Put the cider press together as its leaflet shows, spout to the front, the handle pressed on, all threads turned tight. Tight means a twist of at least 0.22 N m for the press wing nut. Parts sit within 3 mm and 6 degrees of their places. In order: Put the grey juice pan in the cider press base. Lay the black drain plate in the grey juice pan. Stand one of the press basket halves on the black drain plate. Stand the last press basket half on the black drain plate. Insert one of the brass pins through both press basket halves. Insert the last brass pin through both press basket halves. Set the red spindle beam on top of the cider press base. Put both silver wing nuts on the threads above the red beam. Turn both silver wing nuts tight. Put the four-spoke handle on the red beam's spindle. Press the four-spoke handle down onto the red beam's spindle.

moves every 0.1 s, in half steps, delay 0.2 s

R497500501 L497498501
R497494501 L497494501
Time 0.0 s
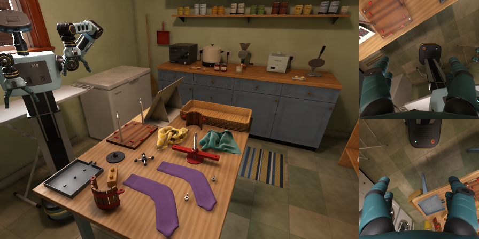C528 R292603498500600500580500560112t519434631i519566631m481566631r481434631e227564460 L352573541500600500421500439111t519566631i519434631m481434631r481566631e357524617

R497482501e500482500 L497482501e501482498
R497462501e500464500 L497462501e501464498
R497444501e502448501 L497444503e499446497
R497430503e502438501 L497430503e499438497
R497430503e502436501 L497430503e499436497
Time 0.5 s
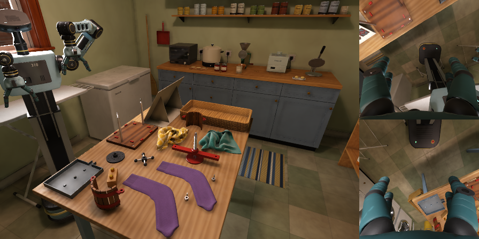C528 R292600498500600500580500560112t519434631i519566631m481566631r481434631e227560460 L352570540500600500421500439111t519566631i519434631m481434631r481566631e356520617

R499432502e502436501 L497432501e499436497
R499438502e500440500 L497438501e499438497
R500448500e500444500 L497448501e501442498
R497464501e498458499 L497464501e503456499
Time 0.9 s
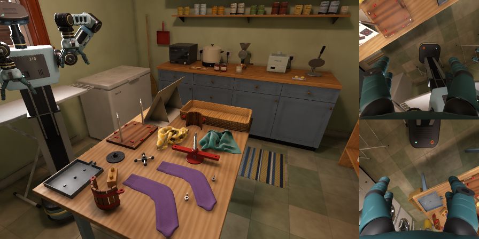C528 R291589498500600500580500560112t519434631i519566631m481566631r481434631e227550460 L352559541500600500421500439111t519566631i519434631m481434631r481566631e356510617

R497482501
hold
hold
hold
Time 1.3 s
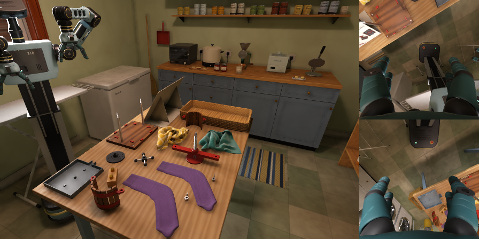C528 R292584498500600500580500560112t519434631i519566631m481566631r481434631e227545460 L352554541500600500421500439111t519566631i519434631m481434631r481566631e356505617

L499498502
L501498503
L511498511498496499500
L526496522496490498500e499506523
L545496536494482498500e496514542
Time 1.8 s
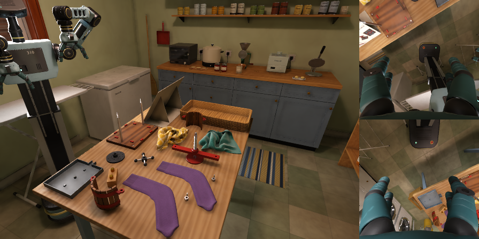C528 R292584498500600500580500560112t519434631i519566631m481566631r481434631e227545460 L352554541500600500421500439111t519566631i519434631m481434631r481566631e357505617

L563498551493476497500e496522557
L576502567491470496500e496534572
L584510579489468500500e496548581
L586522588488466502500e498564586
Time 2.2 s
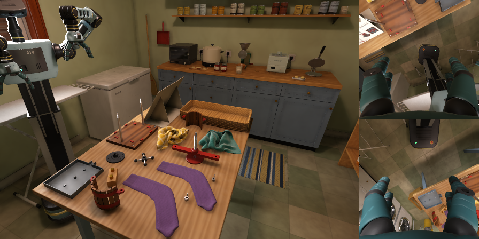C528 R291584498500600500580500560112t519434631i519566631m481566631r481434631e227545460 L362554548501600495430498429111t519566631i519434631m481434631r481566631e356508625

L581538591487468505500e503582586
L569556583487472510500
L553572570490480513500e518608566
L534588549491490516500e526616546
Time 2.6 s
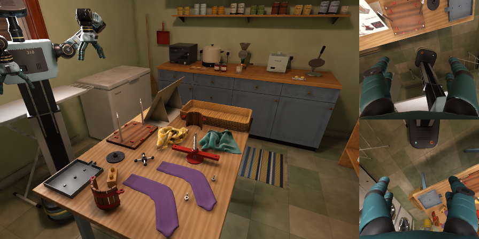C528 R292584498500600500580500560112t519434631i519566631m481566631r481434631e227545460 L375560561499599488443489419111t519566631i519434631m481434631r481566631e357520639

L516596524493500517500e534616523
L497598497496510514500e543614501
L482594475500518511500e552610479
L470586457504526506500e559596458
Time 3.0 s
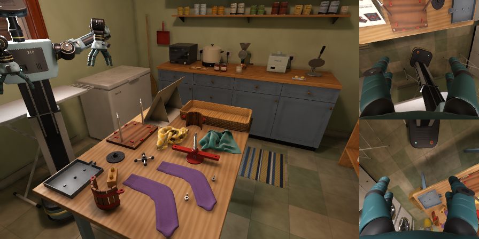C528 R292584498500600500580500560112t519434631i519566631m481566631r481434631e227545460 L378574566490598483445480419111t519566631i519434631m481434631r481566631e360537645

L462574447507532499500e561576443
L458562441509536493500
L459550444512538488500
Re501500503 L463538450513536484500e543518429
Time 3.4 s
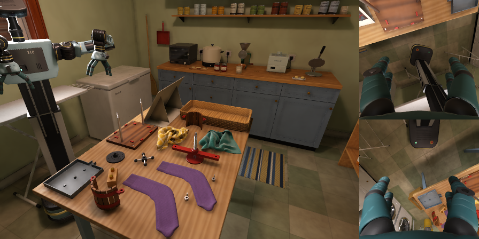C528 R292584498500600500580500560112t519434631i519566631m481566631r481434631e227545460 L373586558487598489433483428111t519566631i519434631m481434631r481566631e369550639

Re500500500 L470528459512532481500e535504437
Re500502500 L475520468510526481500e527492446
L481514477510520482500e519490456
L487508484508516486500e514490467
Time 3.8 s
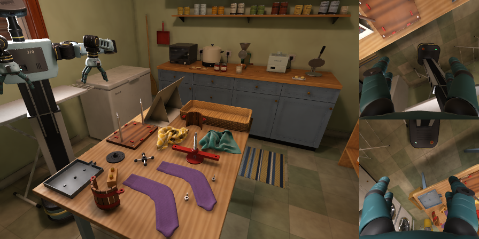C528 R292585498500600500580500560112t519434631i519566631m481566631r481434631e227545460 L369591551495600497420494440111t519566631i519434631m481434631r481566631e375552629

hold
L495500496502506494500
hold
hold
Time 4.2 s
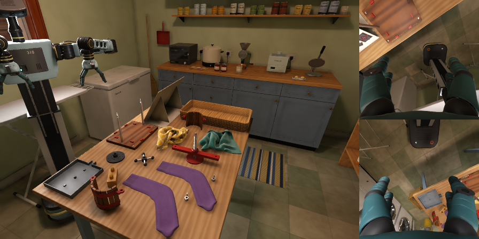C528 R292584498500600500580500560112t519434631i519566631m481566631r481434631e227545460 L368592550499600500417500444111t519566631i519434631m481434631r481566631e377551624

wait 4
L495498502
hold
hold
hold
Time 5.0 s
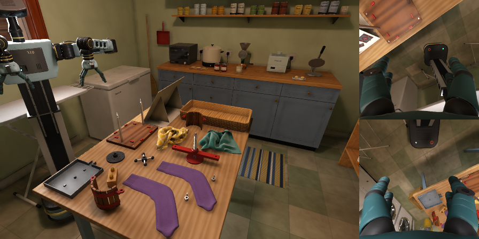C528 R292584498500600500580500560112t519434631i519566631m481566631r481434631e227545460 L368592550500600500417500444111t519566631i519434631m481434631r481566631e377551624

L496498500
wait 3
B502504500
B504511499
B507520498
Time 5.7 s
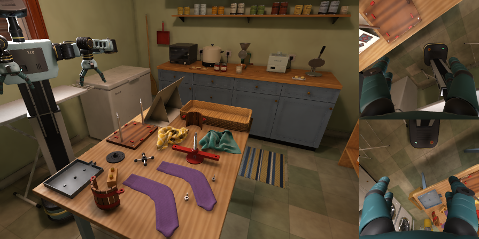C528 R292584498500600500580500560112t519434631i519566631m481566631r481434631e228545460 L368591550500600500417500444111t519566631i519434631m481434631r481566631e377551624

B510528498
B514536498
B516543497
B518548496
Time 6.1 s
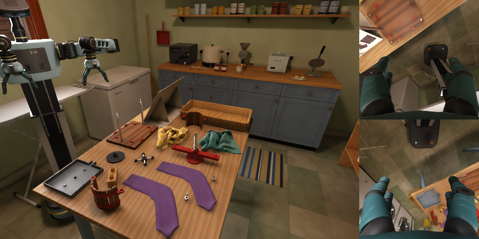C528 R302584501500600500580500560112t519434631i519566631m481566631r481434631e238545463 L378591552500600500417500445111t519566631i519434631m481434631r481566631e388551627

B520553496
B522557496
B524561496
B525564495
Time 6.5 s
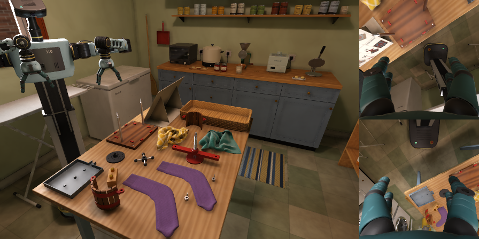C528 R320584506500600500581500559112t519434631i519566631m481566631r481434631e258545470 L397591557500600500416500446111t519566631i519434631m481434631r481566631e410551632

B525566495
B525566495
B525565495
B524564495
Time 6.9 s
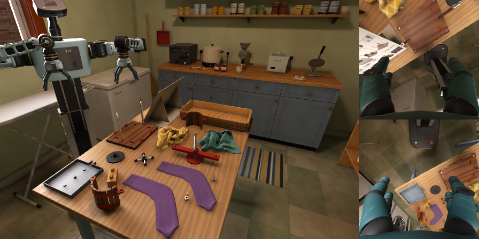C528 R350584514500600500582500558112t519434631i519566631m481566631r481434631e284545478 L428592563500600500415500447111t519566631i519434631m481434631r481566631e438551637

B523561495
B522557496
B520553496
B518548497
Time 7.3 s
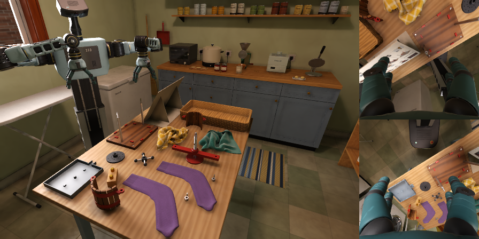C528 R375584520500600500582500557112t519434631i519566631m481566631r481434631e308545485 L453592569500600500415500448111t519566631i519434631m481434631r481566631e465551642

B516542497
B513534498
B510527498
B507519498
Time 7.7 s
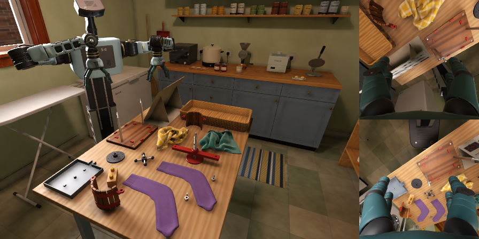C528 R393584524500600500583500556112t519434631i519566631m481566631r481434631e325545490 L472592572500600500414500449111t519566631i519434631m481434631r481566631e484551646

B504512499
hold
hold
hold
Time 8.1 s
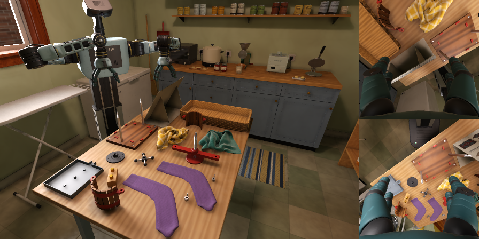C528 R398584526500600500583500556112t519434631i519566631m481566631r481434631e331545491 L477592573500600500414500449111t519566631i519434631m481434631r481566631e490551647

hold
hold
hold
hold
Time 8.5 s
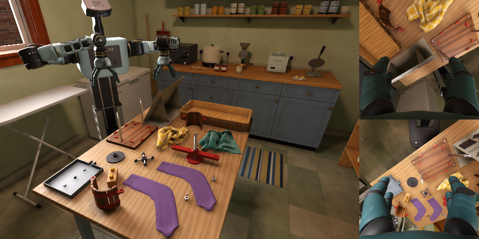C528 R397584525500600500583500556112t519434631i519566631m481566631r481434631e331545491 L476591573500600500414500449111t519566631i519434631m481434631r481566631e489551647

hold
hold
R485520483501514498500t500503500i500497500m500497500r500503500 Lt500497500i500504500m500504500r500496500
R476542464502530496500t500512500i500488500m500488500r500512500 Lt500488500i500512500m500512500r500488500
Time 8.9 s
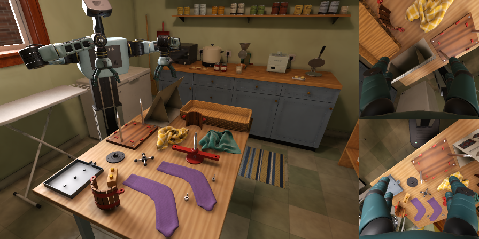C528 R398584526500600500583500556112t519434631i519566631m481566631r481434631e331545491 L477592573500600500414500449111t519566631i519434631m481434631r481566631e489551647

R463570439502552494500 Lt500488500i500512500m500512500r500488500
R451590421503566493500t500511500i500489500m500489500r500511500 Lt500489500i500511500m500511500r500489500
R442604411502576490500t500511499i500490499m500490499r500510499 Lt500489500i500511500m500511500r500489500
R437610406502580490500t500511500i500489500m500489500r500511500 Lt500489500i500511500m500511500r500489500
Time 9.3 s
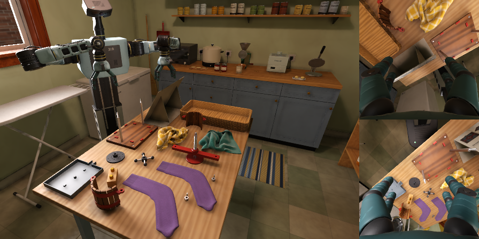C528 R395591520502600501591498542094t519445631i519556632m481556632r481445632e322550491 L477592573500600500414500449094t519555631i519445631m481445631r481555631e489551647

R437610406500582489500t500511500i500489500m500489500r500511500 Lt500489500i500511500m500511500r500489500
R438610405498582488500t500512500i500488500m500488500r500512500 Lt500489500i500511500m500511500r500489500
R440612405498584490500t500512500i500489500m500489500r500511500 Lt500489500i500511500m500511500r500489500
R441612403496584490500t500512500i500489500m500489500r500511500 Lt500489500i500511500m500511500r500489500
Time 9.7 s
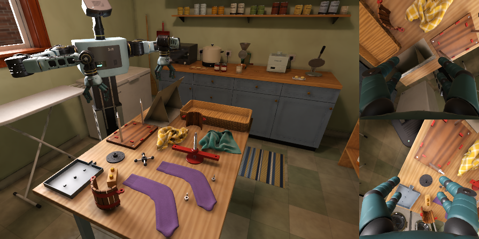C528 R386607506507600501600493501070t519458631i519544631m481544631r481456631e305558494 L477591573500600500414500449069t519542631i519456631m481456631r481544631e489551647

R441614403495584491500t500511500i500488500m500488500r500512500 Lt500488500i500512500m500512500r500488500
R441612403493582491500t500505500i500489500m500489500r500511500e450518527 Lt500493500i500512500m500512500r500488500
R440612405493582491500t500504500i500495500m500495500r500505500 Lt500494500i500505500m500505500r500495500
R440612405490582492500i500498499m500498499r500502499 Lt500496500i500506500m500506500r500494500
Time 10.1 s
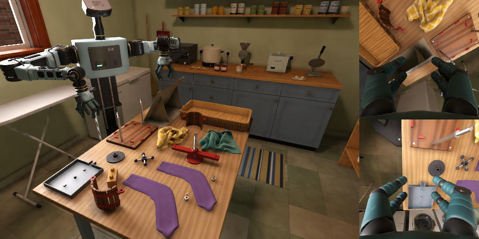C528 R378625491512599495590488459042t519472631i519531631m481531631r481469631e295562499 L477591573500600500414500449043t519528632i519469632m481469632r481531632e489551647

R440612405490584492500t500509498i500489497m500489497r500511497 Lt500489497i500515496m500515496r500485496
R442610406490582493500t500501500i500498500m500498500r500502500 Lt500498499i500503499m500503499r500497499
R449598415490574493500t500499500 Lt500501500
R458582430491562496500
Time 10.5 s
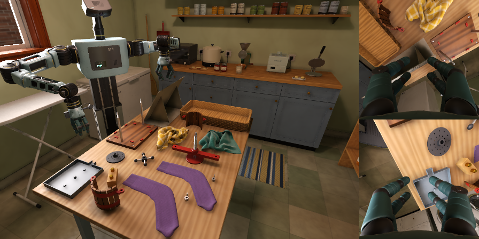C528 R369642476512598487564482425029t519478630i519523630m481523630r481477630e292566501 L477591573500600500414500449023t519520630i519480630m481480630r481520630e489551647

R472554453493542497500
Li500499501m500499501
hold
hold
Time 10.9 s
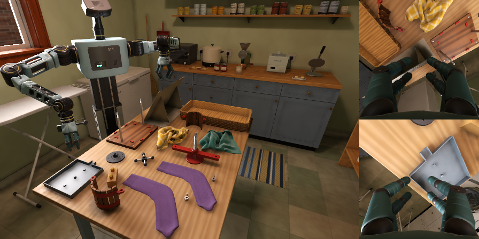C528 R363654465508598480537478410033t519475631i519525631m481525631r481475631e293569501 L477591573500600500414500449029t519523631i519477631m481477631r481523631e489551647

R500500500
hold
hold
hold
hold
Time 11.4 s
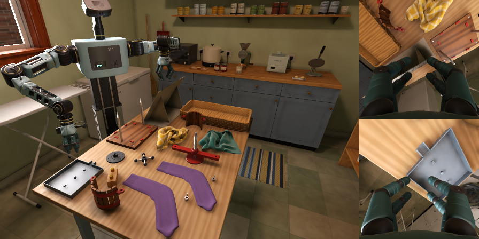C528 R363655464508597479535477409033t519475631i519525631m481525631r481475631e293569501 L477591573500600500414500449030t519523631i519477631m481477631r481523631e489551647

hold
L500500504
hold
hold
L499500502
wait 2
R499514502
R497532503
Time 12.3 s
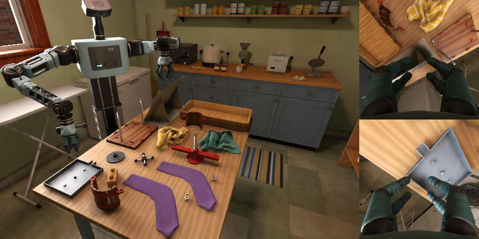C528 R363655464508597479535477409033t519475631i519525631m481525631r481475631e293569501 L477592573500600500414500449030t519523631i519477631m481477631r481523631e489551647

R497554503
R496568505
R498574506e526526494
R497572503
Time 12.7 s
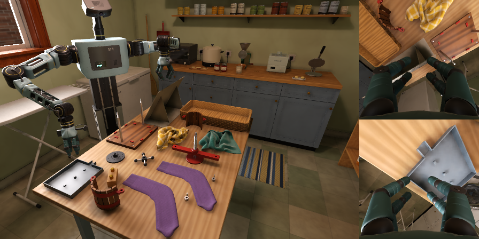C528 R362661465508597479535477409033t519475631i519525631m481525631r481475631e295572501 L477592573500600500414500449030t519523631i519477631m481477631r481523631e489551647

R497562503500500500500
R497552503
R497540503
R498532504
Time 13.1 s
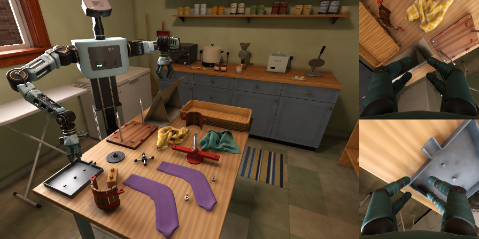C528 R362672465508597479535478409033t519475631i519525631m481525631r481475631e298575500 L477592573500600500414500449030t519523631i519477631m481477631r481523631e489551647

R499520502
hold
hold
Rt500505500i500495500m500495500r500505500
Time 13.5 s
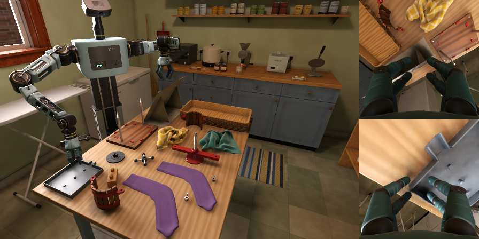C528 R362676465508597479535478409033t519475631i519525631m481525631r481475631e300577500 L477592573500600500414500449030t519523631i519477631m481477631r481523631e489551647

hold
Rt500505500i500494500m500494500r500506500
Rt500505500i500494500m500494500r500506500
Rt500505500i500494500m500494500r500506500
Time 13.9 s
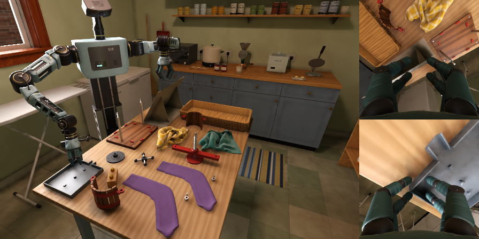C528 R362676465508597479535478409024t519480631i519520631m481520631r481480631e300577500 L477592573500600500414500449030t519523631i519477631m481477631r481523631e489551647

Rt500505500i500494500m500494500r500506500
Rt500505500i500494500m500494500r500506500
Rt500505500i500494500m500494500r500506500
Rt500505500i500494500m500494500r500506500
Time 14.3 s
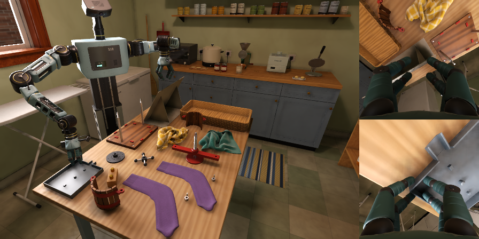C528 R362676465508597479535478409012t519486631i519514631m481514631r481486631e300577500 L477592573500600500414500449030t519523631i519477631m481477631r481523631e489551647

Rt500499500i500497500m500499500r500501500
Rt500514493i500478488m500477488r500523488
Rt500528482i500460468m500459468r500540468
Rt500536472i500453450m500452450r500548450
Rt499530479i500458461m500456460r500543460
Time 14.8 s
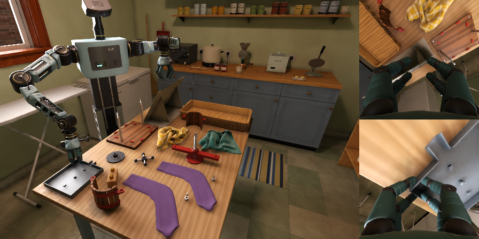C528 R362676465508597479535478409002t519491629i519508630m481509631r481491631e300578500 L477592573500600500414500449030t519523631i519477631m481477631r481523631e489551647

Ri500457459m500456458r500543459
Rt498530478i500455453m500454452r500545453
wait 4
R498494504
hold
hold
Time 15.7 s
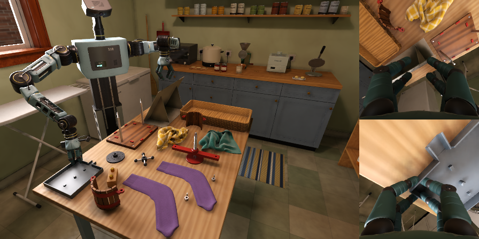C528 R362676465508598479535478409000t520493628i519508630m481508630r481492630e300578500 L477592573500600500414500449030t519523631i519477631m481477631r481523631e489551647

hold
hold
R499480502
R499460502
R499428502t497530479m501454451
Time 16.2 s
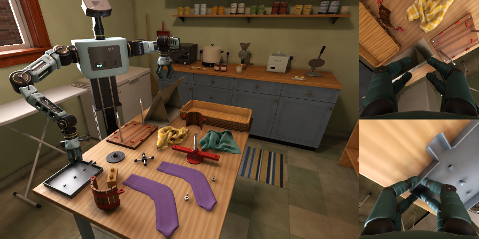C528 R362676465508598480535478409000t520493628i519508630m481508630r481492630e300577500 L477592573500600500414500449030t519523631i519477631m481477631r481523631e489551647

R497402501
R499376502498498499500
R501356507498494499500
R509350521496484498500
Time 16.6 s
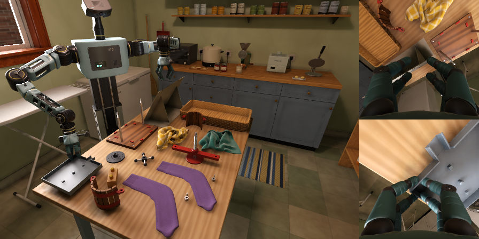C528 R362664465508598480535479409000t520493628i519508630m481509630r481492630e295572501 L477592573500600500414500449030t519523631i519477631m481477631r481523631e489551647

R518352536496472498500e462448512
R527364555494456498500e471456512
R535376571496442498500e476462510
R539386582496434498500e482468507
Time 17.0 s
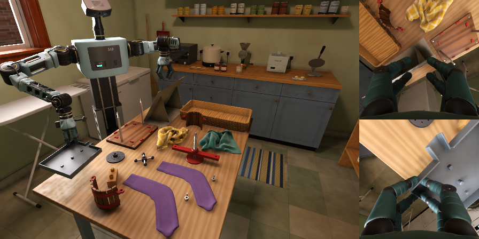C528 R365640470511598482549479415000t520493628i519508630m481509630r481492630e289564502 L477592573500600500414500449030t519523631i519477631m481477631r481523631e489551647

R542390585497430497500t497529480i501455452m501454451r501545453
R543394588495428496500
R544398590495428496500
R545406593497428497500i501455452m501454450r501546453
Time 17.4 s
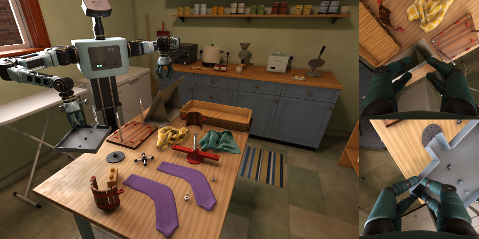C528 R370626481517598486572478434000t520493628i519508630m481509630r481492630e287560503 L477592573500600500414500449030t519523631i519477631m481477631r481523631e489551647

R547414596497428497500
R549428601497428497500
R553440605498428495500i501455451m501454450r501546452
R556456610498428495500i501455451m501454450r501545452
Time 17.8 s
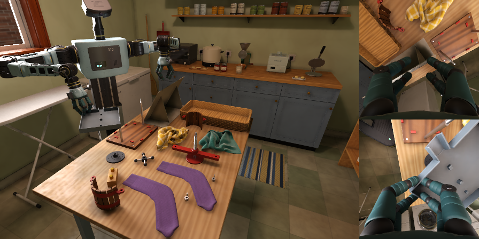C528 R378611497522597493593477470000t520493628i519508630m481509630r481492630e289558502 L477592573500600500414500449030t519523631i519477631m481477631r481523631e489551647

R558470615498428495500i501455451m501454450r501545452
R560490621500428494500t497528481i501455452m501454450r501546453
R562512621500428494500i501455452m501454450r501546453e584512466
R555546612500436494500i501455451m501454450r501546452e585524473
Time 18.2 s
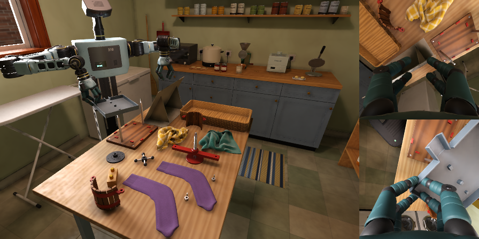C528 R386608512523597500597477501000t520493628i519508630m481509630r481492630e299558496 L477592573500600500414500449030t519523631i519477631m481477631r481523631e489551647

R546578597500444494500i501455451m501454450r501546452e577540482
R531608570502462494500i501455451m501454449r501545452e555552493
R518628545502476496500t496528481i501455451m501454449r501545452e532562501
R508642523502488496500i501455451m501454449r501545452e517564507
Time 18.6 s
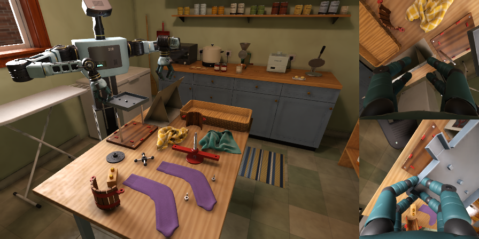C528 R395620528523597508592476532000t520493628i519508630m481509630r481492630e312563493 L477592573500600500414500449030t519523631i519477631m481477631r481523631e489551647

R500648511i501455451m501454449r501546452e508564512
R498650506i501455451m501454449r502546452e505564515
R496646505i502455451m501454449r502546452e506562518
R494632504i502455451m501454449r502546452e506556518
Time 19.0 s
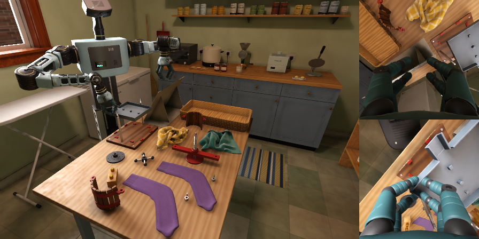C528 R396639530523597509590476535000t520493628i519508630m481509630r481492630e315572494 L477592573500600500414500449030t519523631i519477631m481477631r481523631e489551647

R495610502t496528482i502455451m502454449r502546452e504546517
R495574502i502455451m502454449r502546452e502530512
Ri502455451m502454449r502546452
Ri502455451m502454449r502546452
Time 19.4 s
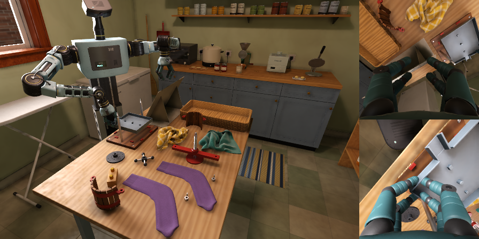C528 R396658530523597509590476536000t520493628i519508630m481509630r481492630e317580496 L477592573500600500414500449030t519523631i519477631m481477631r481523631e489551647

Ri502455451m502454449r502546452
Ri502455451m502454449r502546452
Ri502455451m502454449r502546452
Ri502455451m502454449r502546452
Ri502455451m502454449r502546452
